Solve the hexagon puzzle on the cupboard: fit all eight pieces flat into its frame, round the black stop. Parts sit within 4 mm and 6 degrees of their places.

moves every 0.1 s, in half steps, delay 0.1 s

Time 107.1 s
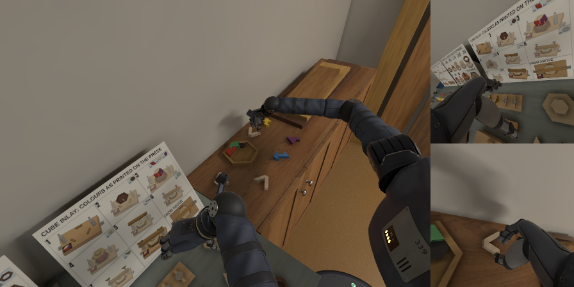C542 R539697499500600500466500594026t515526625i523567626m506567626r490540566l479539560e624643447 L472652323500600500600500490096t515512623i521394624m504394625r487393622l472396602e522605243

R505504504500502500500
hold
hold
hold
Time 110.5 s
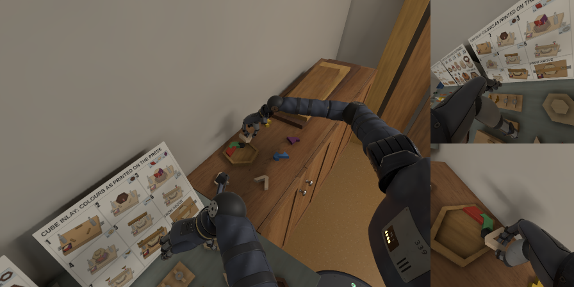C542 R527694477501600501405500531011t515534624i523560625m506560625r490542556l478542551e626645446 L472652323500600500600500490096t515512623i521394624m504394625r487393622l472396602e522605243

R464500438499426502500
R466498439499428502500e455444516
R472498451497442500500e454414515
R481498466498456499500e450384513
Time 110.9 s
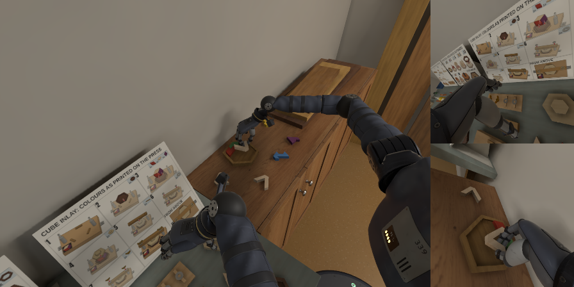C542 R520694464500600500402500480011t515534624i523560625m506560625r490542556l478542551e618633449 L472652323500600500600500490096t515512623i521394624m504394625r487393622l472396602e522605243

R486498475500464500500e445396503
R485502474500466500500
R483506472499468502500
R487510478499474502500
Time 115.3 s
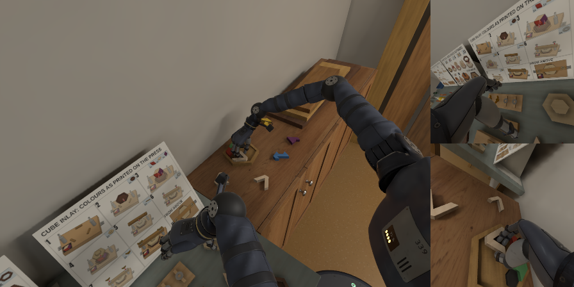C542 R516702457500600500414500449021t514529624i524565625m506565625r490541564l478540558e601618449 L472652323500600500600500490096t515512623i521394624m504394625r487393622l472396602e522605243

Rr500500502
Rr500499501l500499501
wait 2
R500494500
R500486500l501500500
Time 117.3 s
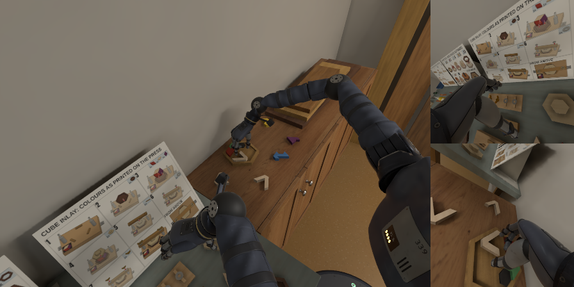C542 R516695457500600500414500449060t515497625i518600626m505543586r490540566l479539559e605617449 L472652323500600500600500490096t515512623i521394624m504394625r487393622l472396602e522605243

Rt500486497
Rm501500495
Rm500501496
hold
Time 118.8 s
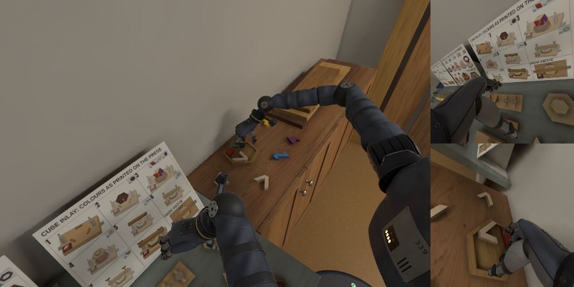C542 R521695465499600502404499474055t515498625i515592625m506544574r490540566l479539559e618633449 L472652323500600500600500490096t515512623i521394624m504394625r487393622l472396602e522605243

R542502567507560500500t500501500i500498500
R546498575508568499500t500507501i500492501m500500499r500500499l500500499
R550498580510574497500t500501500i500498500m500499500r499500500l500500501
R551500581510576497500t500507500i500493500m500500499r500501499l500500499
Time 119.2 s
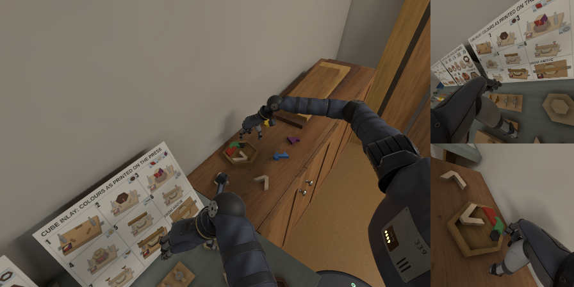C542 R531695481502600507403500523047t515503625i515587626m506544574r490540565l479539559e629645446 L472652323500600500600500490096t515512623i521394624m504394625r487393622l472396602e522605243

R550500583509576494500t500499499i500505499m500500501r500500501l500500501
R549500585508574493500
R550500583508574493500i500506500
R550500583509576492500e472464514
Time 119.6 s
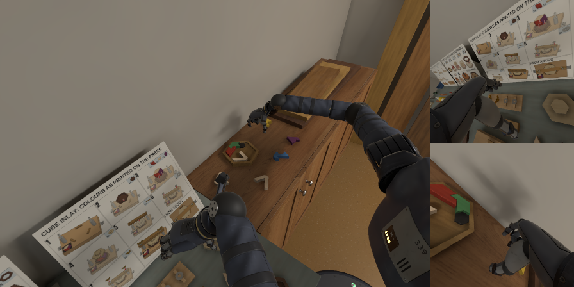C542 R544696501511599509435500576050t515502624i515592625m506543575r490540566l479539560e629646446 L472652323500600500600500490096t515512623i521394624m504394625r487393622l472396602e522605243

R547498583507574490500e458442519
R544500578504570491500e446426519
R543500573503566492500
R537500561503554492500
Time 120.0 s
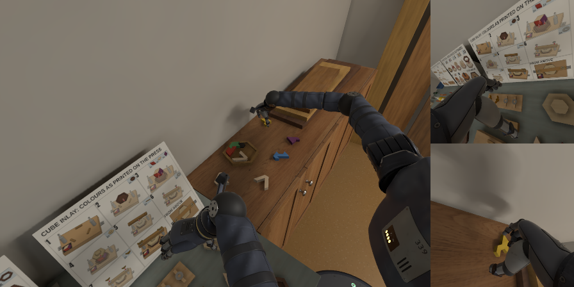C542 R554696517520598503480501598051t515502624i515592626m506544575r490540566l479539560e618631449 L472652323500600500600500490096t515512623i521394624m504394625r487393622l472396602e522605243

R528500546502540494500
R514502525502522497500
R504506511501510498500
hold
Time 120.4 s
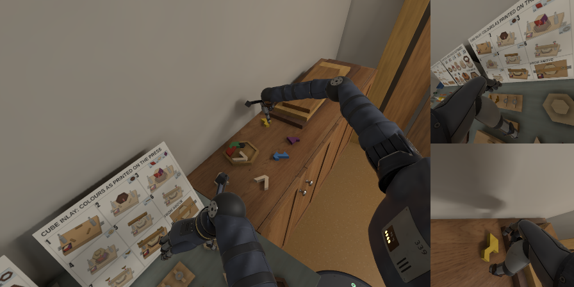C542 R556697522522597501495500600051t515502624i515592626m506544575r490540566l479539560e606619449 L472652323500600500600500490096t515512623i521394624m504394625r487393622l472396602e522605243

hold
R500500500
hold
hold
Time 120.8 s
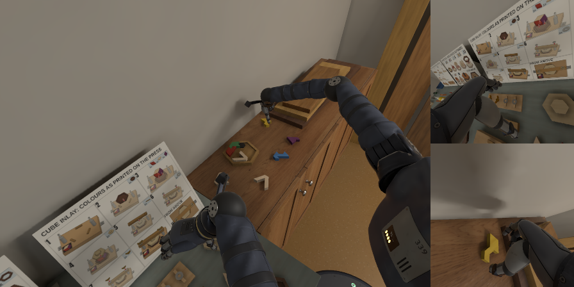C542 R556697522522597501495500600051t515502624i515592626m506544575r490540566l479539560e605619449 L472652323500600500600500490096t515512623i521394624m504394625r487393622l472396602e522605243

hold
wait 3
R500508500
R500520500
R500530500
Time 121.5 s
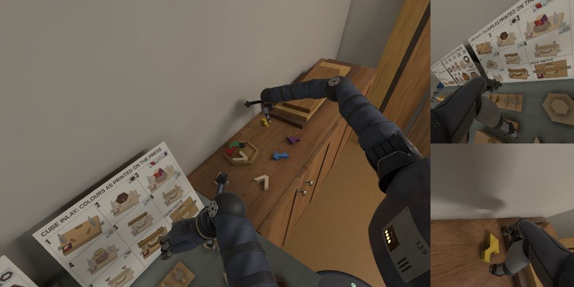C542 R556698522522597501495500600051t515502624i515592626m506544575r490540566l479539560e604619449 L472652323500600500600500490096t515512623i521394624m504394625r487393622l472396602e522605243

R500534500t500505500i500497500
R500530500t500506500i500490500
R501520498
R500508500t500505500i500496500
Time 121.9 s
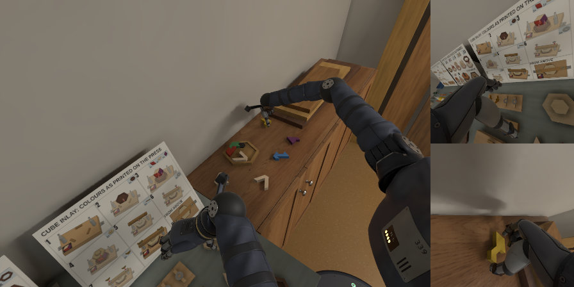C542 R557705522522597501495500600043t515507624i515586626m506544575r490540566l479539560e600620449 L472652323500600500600500490096t515512623i521394624m504394625r487393622l472396602e522605243

R500502500t500502500
Rt501509500i501493500m500500498r500500499l500500499
Rt501515499i501485499m500500497r500500497l501500497
Rt501520499i502481498m500500497
Rm500500497r500500497
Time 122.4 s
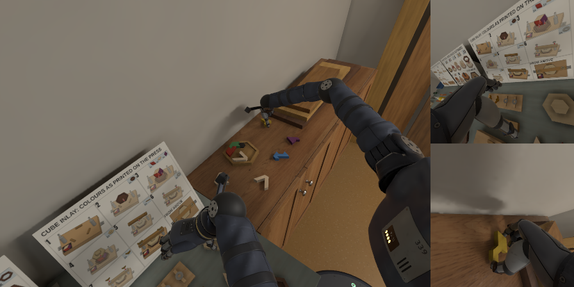C542 R556706522522597501495500600040t515509624i515584625m506544572r490540564l479539557e599620448 L472652323500600500600500490096t515512623i521394624m504394625r487393622l472396602e522605243

R501498498t501520498i502480498m500500497r500500497l501500497
R501490498m500500497r500500497
R500480500m500500497r500500497
R498462499m500500497r500500497l500500498
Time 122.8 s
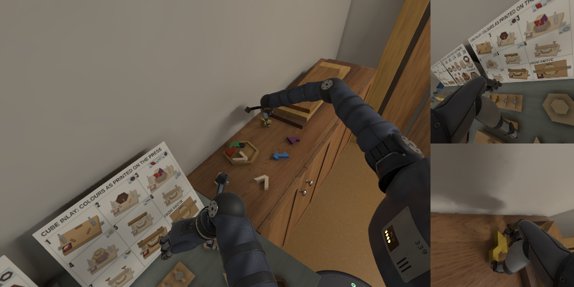C542 R557704522522597501495500600039t515509624i515584626m506544569r491540561l480539555e601619449 L472652323500600500600500490096t515512623i521394624m504394625r487393622l472396602e522605243

R500450497
R498454493500490500500m500500497r500501497l500501498
R496468489500480500500
R490486480498466499500
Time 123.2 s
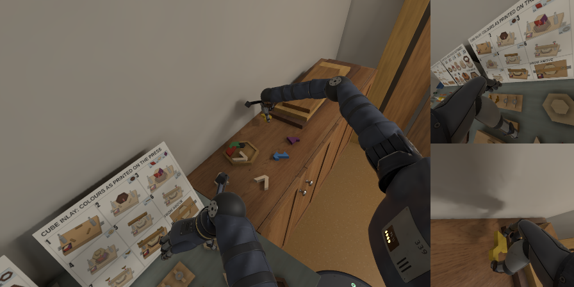C542 R556695521522598503488500599039t515509624i515584626m506544565r491540558l479540552e610621450 L472652323500600500600500490096t515512623i521394624m504394625r487393622l472396602e522605243

R480496470498452499500m500501498r499501499l500501499e575612494
R475502461500440500500e568624483
R479500459502432501500e556596479
R479498459502428501500t502520498r500502499l500501499e548560479
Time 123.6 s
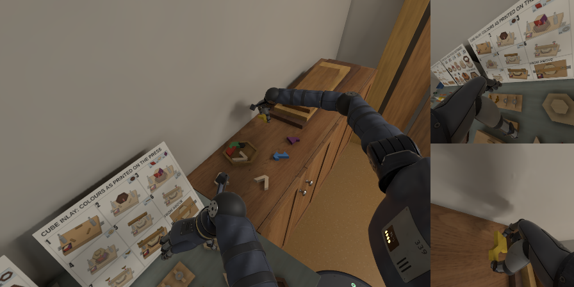C542 R551694514520598510454501589040t515509624i515584626m506545563r490541557l479541552e624643447 L472652323500600500600500490096t515512623i521394624m504394625r487393622l472396602e522605243

R477498458502428501500e538538483
R475498456500428500500
R477500458500426500500
R476500459500426500500
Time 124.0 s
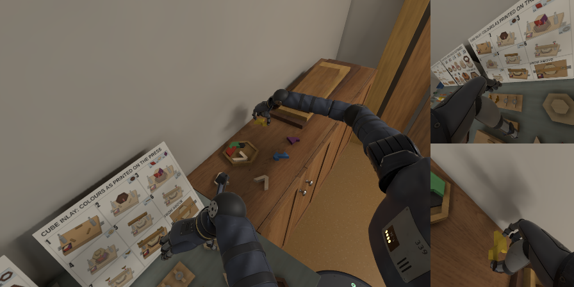C542 R546694506512597519415500552040t515509624i515584626m506545563r490543556l478542551e630649444 L472652323500600500600500490096t515512623i521394624m504394625r487393622l472396602e522605243

R475500456500428500500
R474498458499428502500
R476500459497426500500
R476500459500426500500
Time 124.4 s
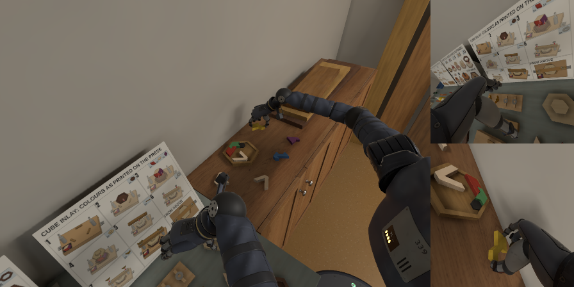C542 R540694497500597523400500500040t515509624i515584626m506545563r490543556l478542551e629650444 L472652323500600500600500490096t515512623i521394624m504394625r487393622l472396602e522605243

R474500458500426500500
R474500458498426499500e456470515
R476498459498428499500e451462515
R481498466500438500500
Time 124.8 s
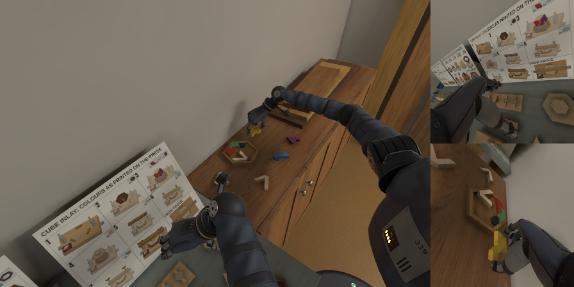C542 R533694486488597518418501442040t515509624i515584626m506545563r490543556l478542551e620645447 L472652323500600500600500490096t515512623i521394624m504394625r487393622l472396602e522605243

R483498472499448502500
R485500476499450502500
R483500472500448500500
R480500470500444500500
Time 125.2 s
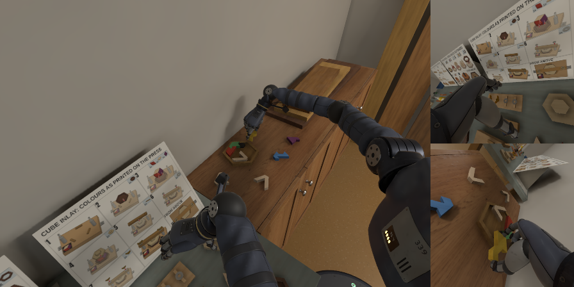C542 R530694481481597513443500418040t515509624i515584626m506545563r490543556l478542551e608647447 L472652323500600500600500490096t515512623i521394624m504394625r487393622l472396602e522605243

R477500468500442500500
R475498466500440500500
R479500469501446498500
R484504475501458498500
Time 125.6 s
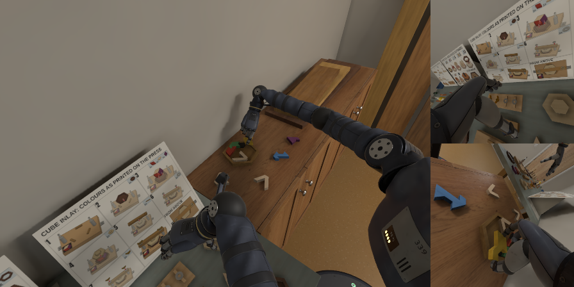C542 R525694474477597504483500402040t515509624i515584626m506545563r490543556l478542551e591649444 L472652323500600500600500490096t515512623i521394624m504394625r487393622l472396602e522605243

R491508486500472500500
R496508492500486500500
R498506496
hold
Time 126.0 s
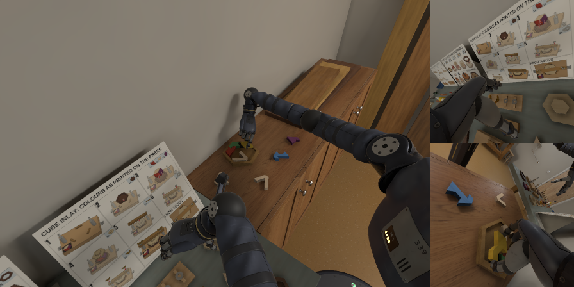C542 R523696471477597500501500400040t515509624i515584626m506545563r490543556l478542551e586649442 L472652323500600500600500490096t515512623i521394624m504394625r487393622l472396602e522605243

R500500500500500500500
hold
R500500500
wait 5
R500500500
R500502500
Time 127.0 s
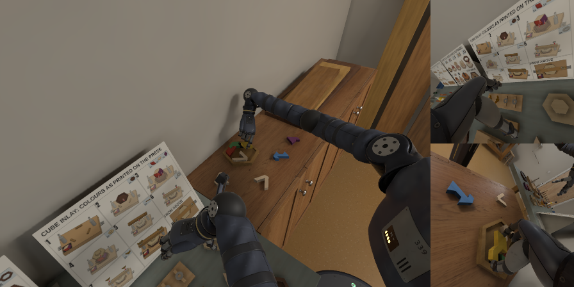C542 R523696471477597500501500400040t515509624i515584626m506545563r490543556l478542551e585649442 L472652323500600500600500490096t515512623i521394624m504394625r487393622l472396602e522605243

R498504499
R497506498
R498508499
R500510500
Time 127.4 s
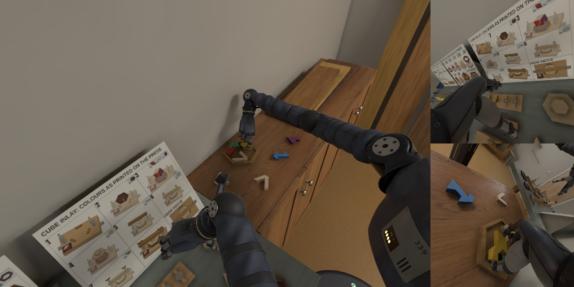C542 R523698471477597500501500400040t515509624i515584626m506545563r490543556l478542551e585649441 L472652323500600500600500490096t515512623i521394624m504394625r487393622l472396602e522605243

R501512498
R501512498
R500510500
R499510502
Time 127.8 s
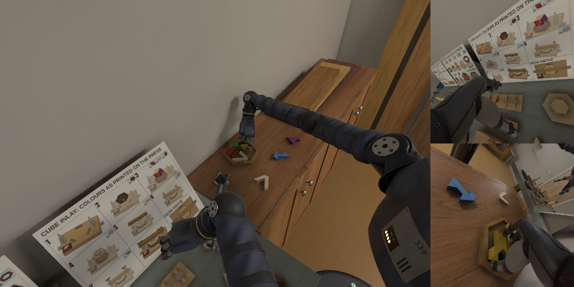C542 R523700471477597500501500400040t515509624i515584626m506545563r490543556l478542551e584650441 L472652323500600500600500490096t515512623i521394624m504394625r487393622l472396602e522605243

R499508502
R500506503
hold
R499502502
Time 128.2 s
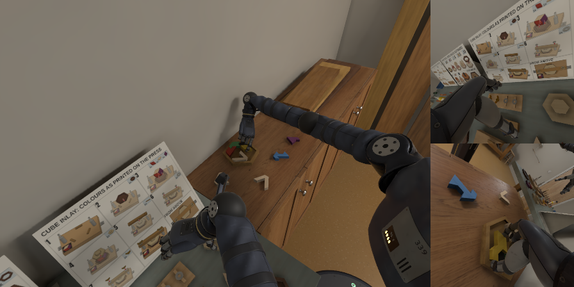C542 R523701471477597500501500400040t515510624i515584626m506545563r490543556l478542551e583650441 L472652323500600500600500490096t515512623i521394624m504394625r487393622l472396602e522605243

hold
R500502500
hold
hold
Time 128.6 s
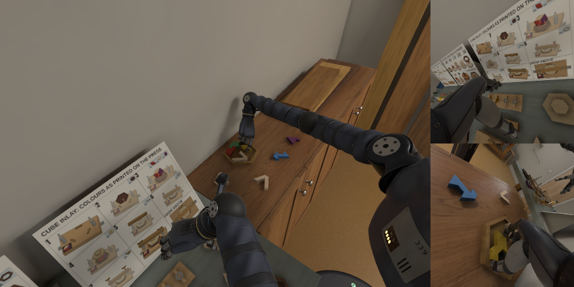C542 R523701471477597500501500400040t515510624i515584626m506545563r490543556l478542551e583650441 L472652323500600500600500490096t515512623i521394624m504394625r487393622l472396602e522605243

Rt501515499i501485499
Rt500505500i500495500
Rt500499500i500501500
Rt500498500i500502500
Rt500496500i500502500
Rt500495500i500503500
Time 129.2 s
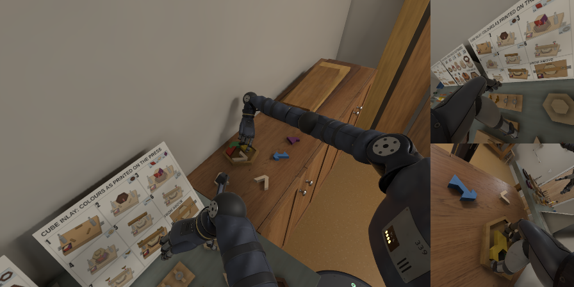C542 R523702471477597500501500400042t515509624i515587626m506545563r490543556l478542551e583650441 L472652323500600500600500490096t515512623i521394624m504394625r487393622l472396602e522605243

Rt500495500
Rt500495500
Rm500500502r500499501l500499501
Rt500499500m500499505r500498503
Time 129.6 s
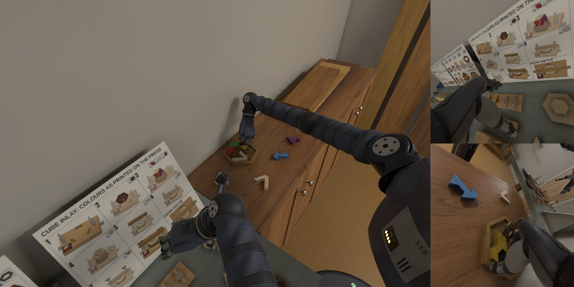C542 R523702471477597500501500400048t515504625i515589626m506545563r490542556l478542551e583650440 L472652323500600500600500490096t515512623i521394624m504394625r487393622l472396602e522605243

hold
Rl500500501
Rm500500502r500500502l500500503
Rm500500504l501499503
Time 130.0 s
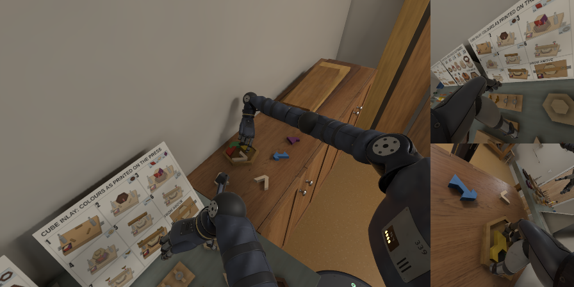C542 R523702471477597500501500400048t515503625i515590626m506544568r490541559l478541553e583650440 L472652323500600500600500490096t515512623i521394624m504394625r487393622l472396602e522605243

Rr500500502l500499502
Rr500500502l500500502
Rl500500502
Rm500500501r500500502
Rm500500502r500500502l500500502
Rr500500502
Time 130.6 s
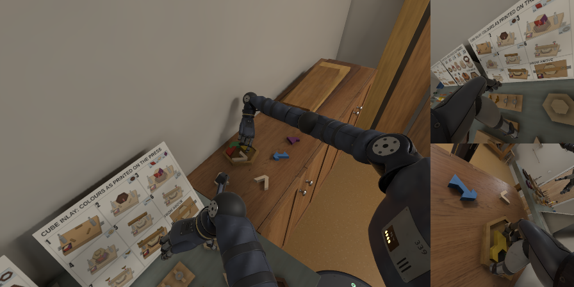C542 R523702471477597500501500400048t515503625i515590626m506544573r490541563l478540557e583650440 L472652323500600500600500490096t515512623i521394624m504394625r487393622l472396602e522605243

R500498500r500500502
R500492500r500500502l501500501
R500482500l501499502
R500472497
R498468493500502500500t500503500i500496500m500500501r500500501
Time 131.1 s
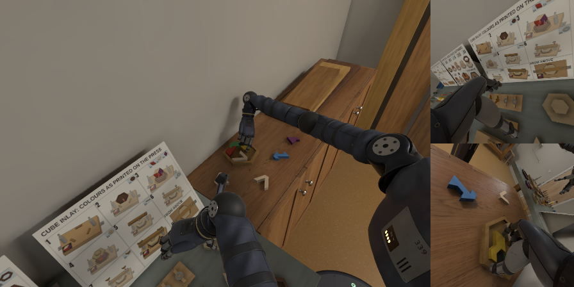C542 R522698471477597500501500400048t515503625i515590626m506544574r490541565l479539559e584649441 L472652323500600500600500490096t515512623i521394624m504394625r487393622l472396602e522605243

R489476484500508497500t500511500i500489500
R479488472499516494500t500511500i500489500
R465498451499524494500t500510500i500489500e525516504
R454500435498532493500t500509500i500495500
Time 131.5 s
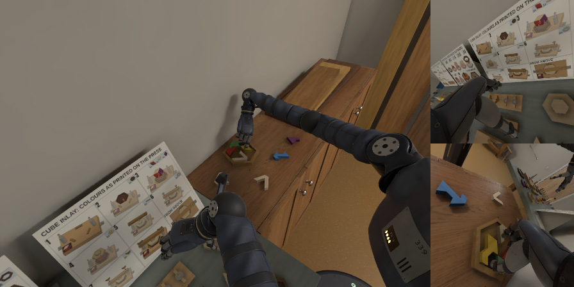C542 R519695466480598502492500400033t515513625i515579626m506544574r490541566l479539560e587651442 L472652323500600500600500490096t515512623i521394624m504394625r487393622l472396602e522605243

R446498422497540490500t500502500i500495500
R441498413497546490500t500502500
R436500409496546492500
R434500408494546491500t501507499i501492499m500500499r500500499l500500499
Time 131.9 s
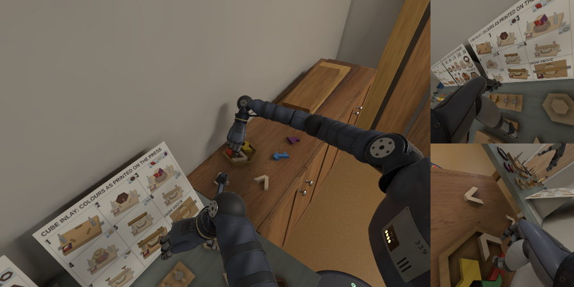C542 R508695449488599505463501407026t515518625i515574626m506544574r490541566l479539560e590656441 L472652323500600500600500490096t515512623i521394624m504394625r487393622l472396602e522605243

R436500409493548492500t500502500i500497500m500500499r500499500l501500500
R436498412493548492500t500501500i500501500m500500501l501500500
R442500418492544494500i499504500m500500501r500500501l500500501
R449500429494538495500
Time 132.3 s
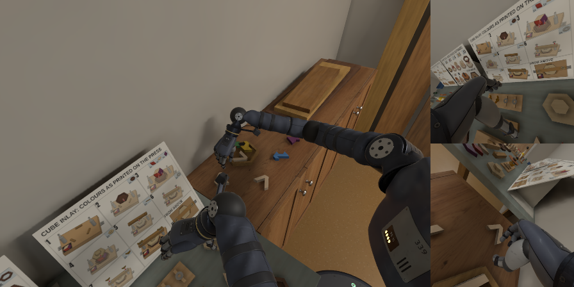C542 R494695430497600503433500425022t515521624i516571625m506544574r490540566l479539559e585661437 L472652323500600500600500490096t515512623i521394624m504394625r487393622l472396602e522605243

R461504445495530496500e480508487
R472506461497520498500
R485508476497512500500
R493508490497506500500
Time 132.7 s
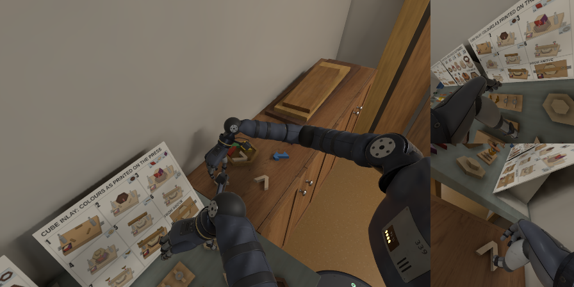C542 R487696419500600501420500440023t515520624i515573625m506544575r490540567l479539560e581663434 L472652323500600500600500490096t515512623i521394624m504394625r487393622l472396602e522605243

R498504496
hold
hold
hold
